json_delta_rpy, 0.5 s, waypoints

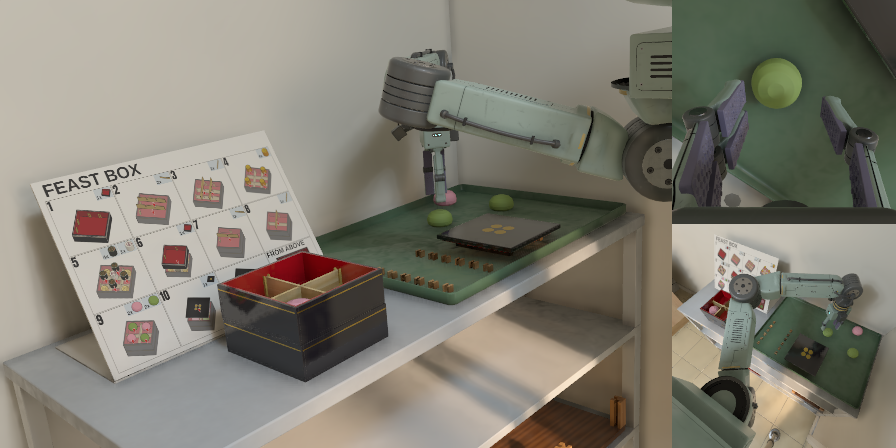R 738 -127 82, -1 0 -100, -73 69 0, 60. Base. Camera -222 1027 458, 71 -64 -28, -69 -72 -10

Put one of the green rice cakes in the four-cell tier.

{"arm": {"position": {"x": 3.2, "y": -5.2, "z": -23.4}, "rotation": {"roll": -0.3, "pitch": -0.4, "yaw": 0.0}}}
